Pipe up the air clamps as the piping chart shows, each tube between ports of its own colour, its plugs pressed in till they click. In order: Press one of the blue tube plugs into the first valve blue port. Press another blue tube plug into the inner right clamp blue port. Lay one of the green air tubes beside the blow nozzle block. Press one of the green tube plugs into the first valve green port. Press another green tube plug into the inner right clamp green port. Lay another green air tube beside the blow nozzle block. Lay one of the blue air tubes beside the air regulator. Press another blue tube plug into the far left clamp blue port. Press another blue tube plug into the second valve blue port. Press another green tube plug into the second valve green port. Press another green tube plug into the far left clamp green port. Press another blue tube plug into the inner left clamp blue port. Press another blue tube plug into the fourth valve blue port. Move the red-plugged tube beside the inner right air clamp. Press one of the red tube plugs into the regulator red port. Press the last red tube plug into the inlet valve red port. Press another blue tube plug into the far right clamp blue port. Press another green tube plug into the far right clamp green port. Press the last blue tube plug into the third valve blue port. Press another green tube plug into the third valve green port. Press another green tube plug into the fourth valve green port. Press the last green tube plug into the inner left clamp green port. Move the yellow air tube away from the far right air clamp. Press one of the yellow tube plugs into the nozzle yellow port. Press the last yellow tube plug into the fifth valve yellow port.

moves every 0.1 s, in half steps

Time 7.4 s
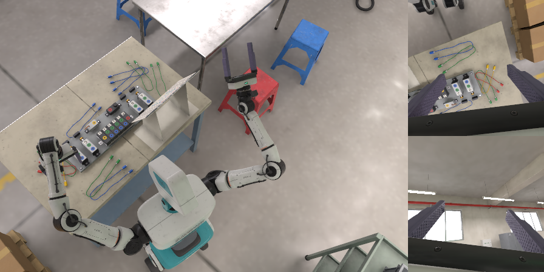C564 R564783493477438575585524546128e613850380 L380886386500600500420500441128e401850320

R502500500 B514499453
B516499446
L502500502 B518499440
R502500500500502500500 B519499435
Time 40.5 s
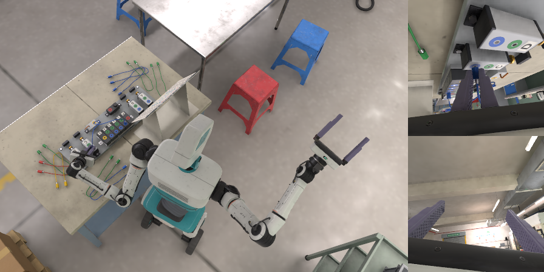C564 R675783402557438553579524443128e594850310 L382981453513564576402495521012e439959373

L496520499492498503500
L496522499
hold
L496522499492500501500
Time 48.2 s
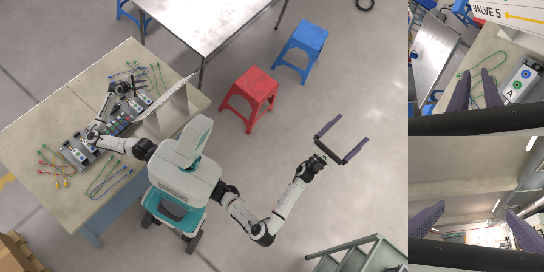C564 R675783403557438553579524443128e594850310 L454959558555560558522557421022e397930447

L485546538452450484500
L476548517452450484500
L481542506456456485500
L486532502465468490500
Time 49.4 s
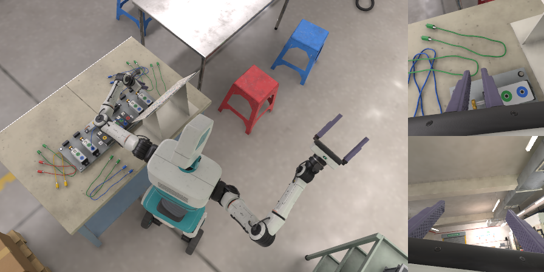C564 R675783403557438553579524443128e594850310 L451980564543582538566500425022e405925465

hold
hold
L511524511500500500508
L523550521
L527558523
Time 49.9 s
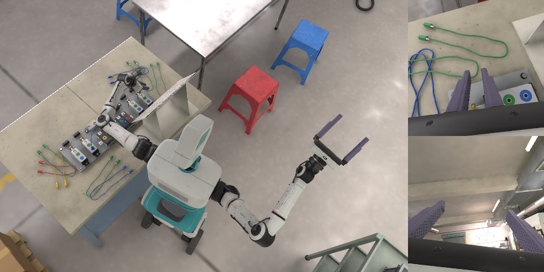C564 R675783402557438553579524443128e594850310 L453985566543582538566500425022e409929467

L523550521
L520542518
L518536516
L511530511
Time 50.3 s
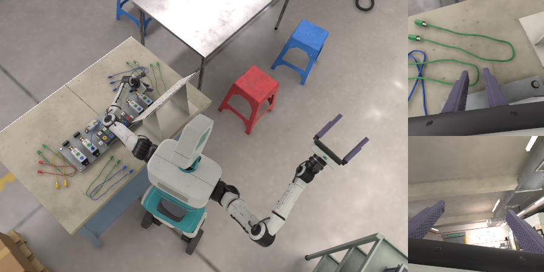C564 R675783403557438553579524443128e594850310 L458995570543582538566500425030e416935471

L505524505
L500514502
L498508500
hold
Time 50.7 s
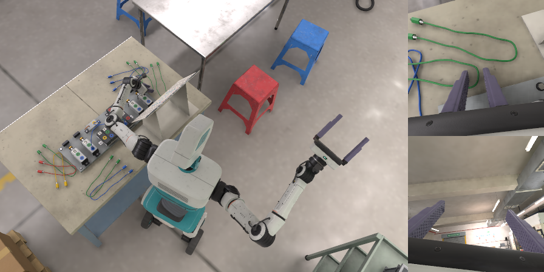C564 R675783402557438553579524443128e594850310 L459998571543582538566500425031e417937471

hold
L500508500500500502496
hold
hold
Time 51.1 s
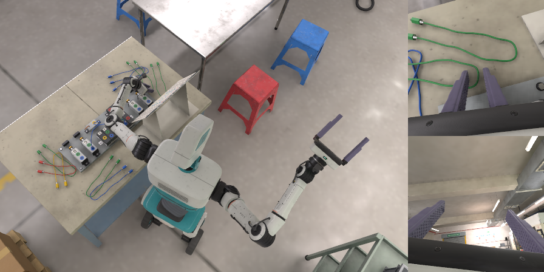C564 R675783402557438553579524443128e594850310 L459998571543582538566500425030e417937471

hold
L498508500
L496508502500500500496
hold
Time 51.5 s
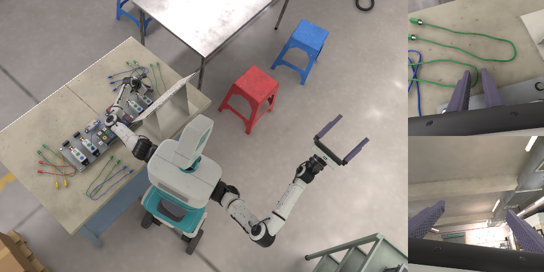C564 R675783402557438553579524443128e594850310 L459998570544582538566500425022e417937471

L496508502500500502496
hold
L498508502500498502496
hold
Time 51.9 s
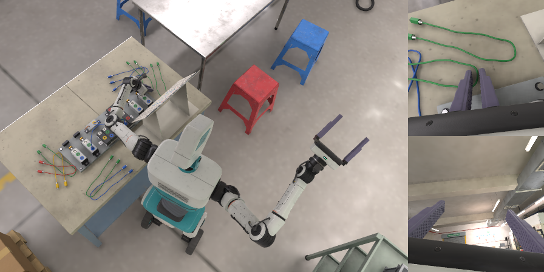C564 R675783402557438553579524443128e594850310 L459998570543582538566500425015e417937471

L496508502500500502496
hold
L497508504500500502497
hold
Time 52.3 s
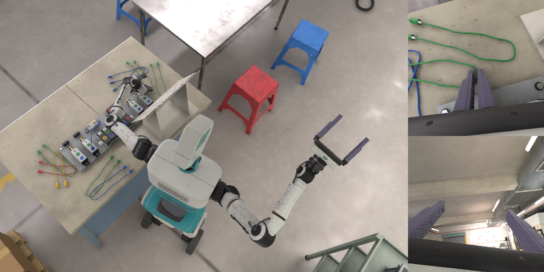C564 R675783402557438553579524443128e594850310 L459998570543582537565500424007e418937471

L497508504500498500497
hold
hold
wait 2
L497498504502500502500
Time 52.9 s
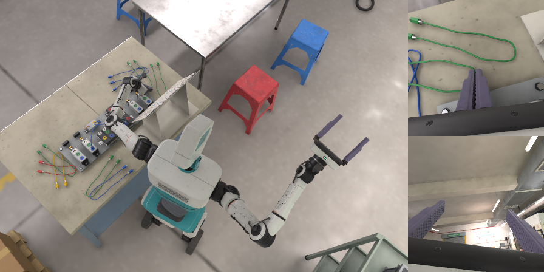C564 R675783402557438553579524443128e594850310 L459998571543582538566500425002e418937471

L491454509508500497500
L486400514515500492500
L484372514519502490500
L486372514519502490500e462454485
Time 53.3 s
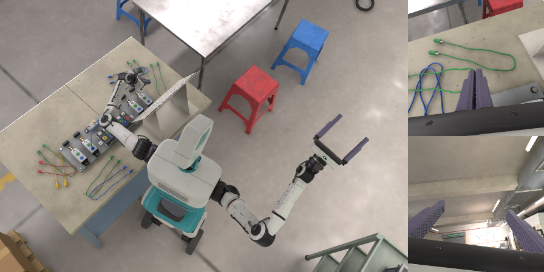C564 R675783402557438553579524443128e594850310 L456977573548575546566504425002e411931469

L484376516521500489500
L482374518523500489500
L482376518525500489500
L480378521527500489500
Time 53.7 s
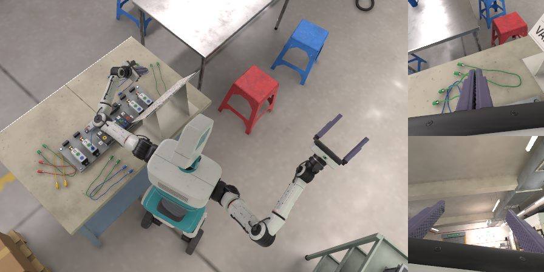C564 R675783403557438553579524443128e594850310 L452950577553561559567513426002e404922465

L478380521527498489500
L476380521529496488500
L472382520531496490500
L464386517533496492500
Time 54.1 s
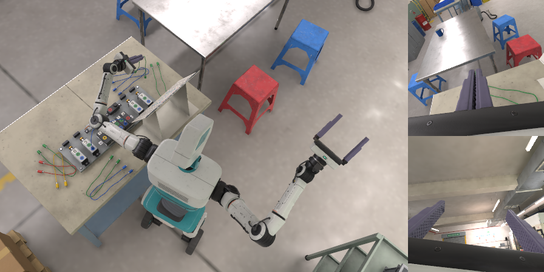C564 R675783403557438553579524443128e594850310 L446923582555542572570524432002e401919463

L449396508531496492500
L433408496527498493500
L415430480520500496500
L412456469512502499500
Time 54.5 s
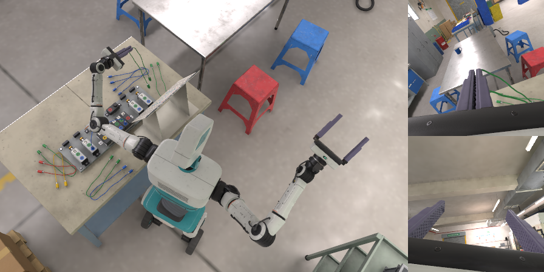C564 R675783403557438553579523443128e594850310 L430905579556527578571532438002e401922461

L443480477506502499500
hold
L500502502500500500500
hold
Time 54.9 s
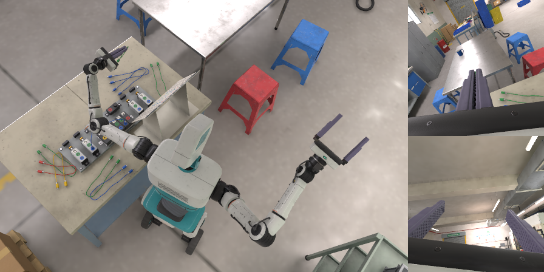C564 R675783403557438553579524443128e594850310 L425904577557525578571533438002e400923460

hold
hold
hold
hold
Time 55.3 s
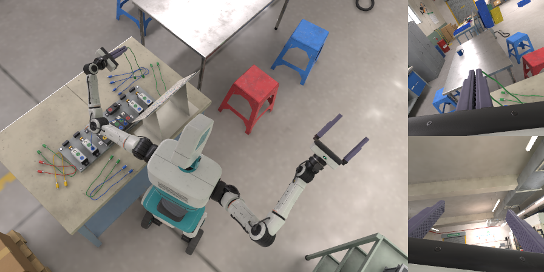C564 R675783403557438553579524443128e594850310 L425904577557525578571533438002e400923460

hold
hold
hold
hold
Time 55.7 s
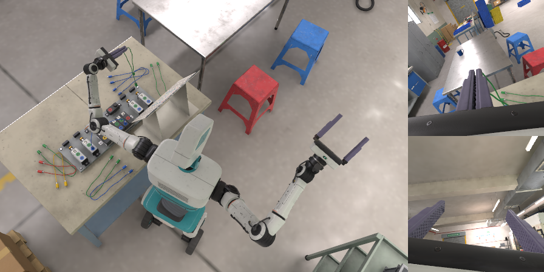C564 R675783403557438553579524443128e594850310 L425904577557525578571533438002e400923460

hold
hold
hold
hold
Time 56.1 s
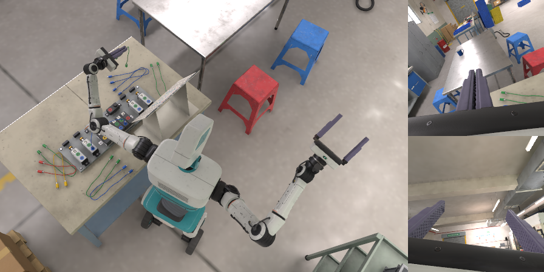C564 R675783403557438553579524443128e594850310 L425904577557525578571533438002e400923460

hold
hold
L455496477
L410496455500498498500
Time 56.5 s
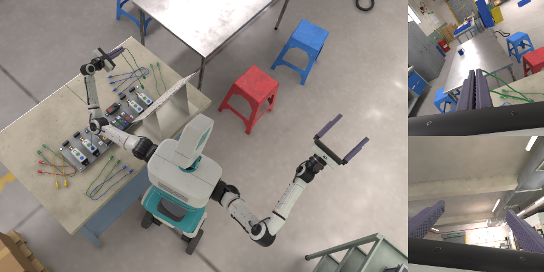C564 R675783403557438553579524443128e594850310 L419903574557525579571533438002e400923459

L394498444498494496500
L397500446495488495500
L399500446495478495500
L396502444495472493500
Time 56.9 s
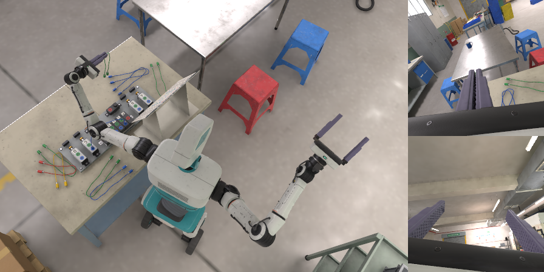C564 R675783403557438553579523443128e594850310 L396903562548525584579529446002e400928455

L392500443495468491500e494528468
L392500443495466491500e494524468
L394500442497464488500e499524472
L396498442497460488500e501524474
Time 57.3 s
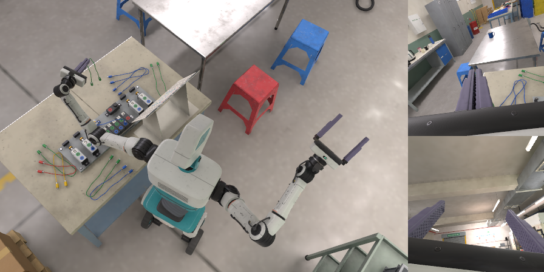C564 R675783403557438553579523443128e594850310 L373903549527524593593520468002e399934449

L394500442497458488500e501522476
L394502440497458488500e499518478
L394502440499458488500e500514480
L394502442501458488500e500512482
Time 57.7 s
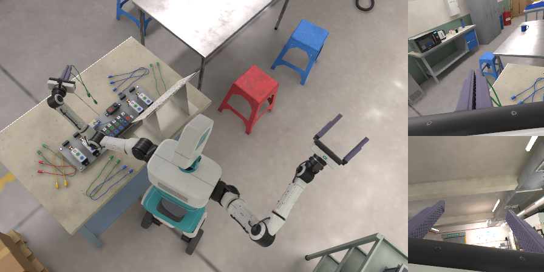C564 R675783403557438553579524443128e594850310 L350903536499524597599511498002e399938444

L396504442501458490500e500510482
L396508440501458490500
L396506440501460492500
L396510440501460492500
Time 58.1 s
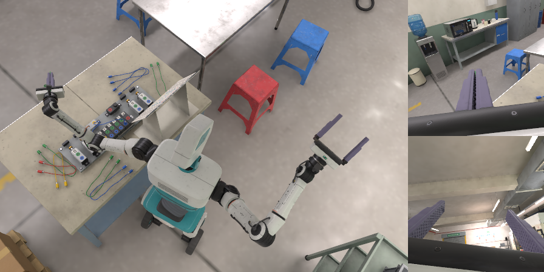C564 R675783403557438553579523443128e594850310 L327905523472525593596504528002e399939441

L396514438501462494500
L396518438502462498500e497500488
L398526438500464498500e496500486
L404540439498466498500e497500488
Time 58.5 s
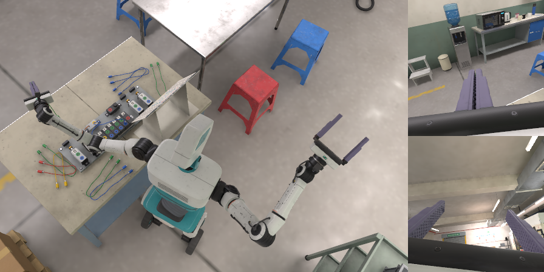C564 R675783403557438553579523443128e594850310 L305910509449526582585501553002e398938439

L425558449494474497500
L451574462491482495500
L475572477491490493500
L493556491493496495500
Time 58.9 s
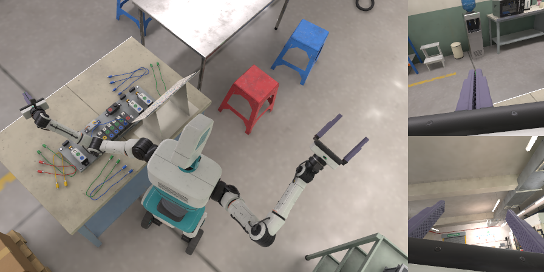C564 R675783403557438553579523443128e594850310 L296925502442532574579501562002e398940437

L500530498496500499500
L502510500
hold
hold
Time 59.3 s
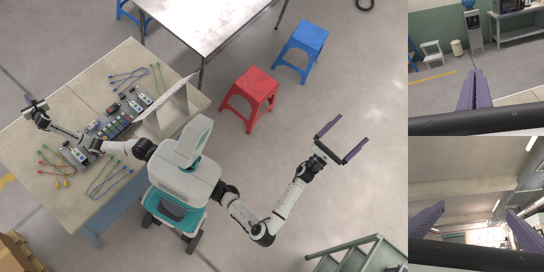C564 R675783403557438553579524443128e594850310 L296927502442534574579501562002e399941437

L500500500
hold
hold
hold
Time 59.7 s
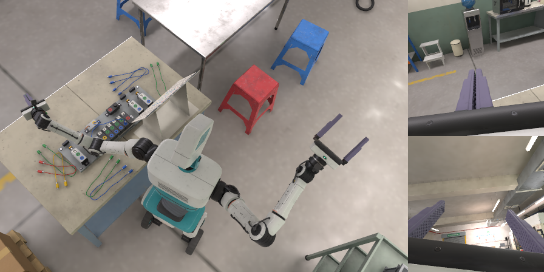C564 R675783403557438553579524443128e594850310 L296927502442534574579501562002e399941437

L502506502498500498500
L506514501
L506516501498502498500
L506516501498504498500
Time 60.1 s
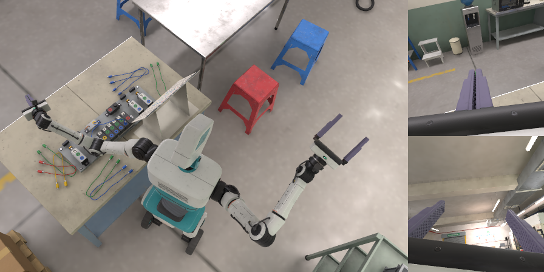C564 R675783403557438553579524443128e594850310 L297930502443536574579501561002e399942437

L506516501498502498500
L506518501498502498500
L506516501498502498500
L506516501498502496500
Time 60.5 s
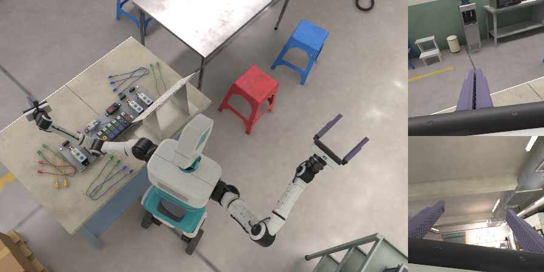C564 R675783403557438553579524443128e594850310 L298933503445538574580501560002e400943436

L506518501498502496500
L510522503496504497500
L531550506489512493500e504512485
L554578514480520488500e506518481
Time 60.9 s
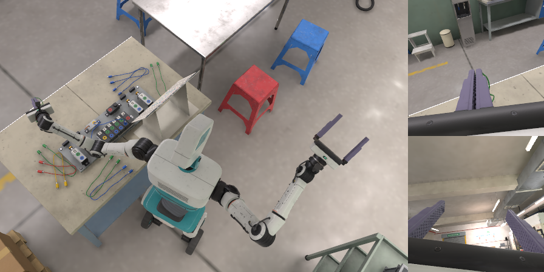C564 R675783403557438553579524443128e594850310 L303942504451545575584501554002e401945435

L571588518476528487500e504514483
L581578518474532487500
L587572520472534487500
L589568521470536488500
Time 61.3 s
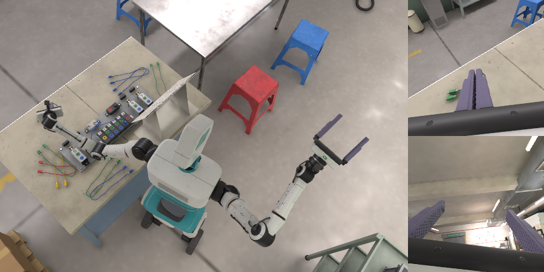C564 R675783403557438553579524443128e594850310 L321959508474563573595501533002e402947432

L591570519471536490497
L591570521473534493500
L593572521473532495500
L593574521475532495506
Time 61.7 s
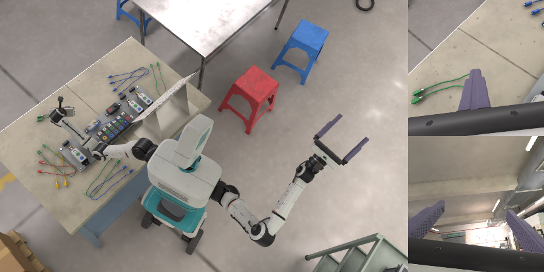C564 R675783403557438553579524443128e594850310 L342975513494579561600501508000e403949432

L595576521479530496490
L595576523484524498500e523528493
L587568522488518499500
L577558517490512499500
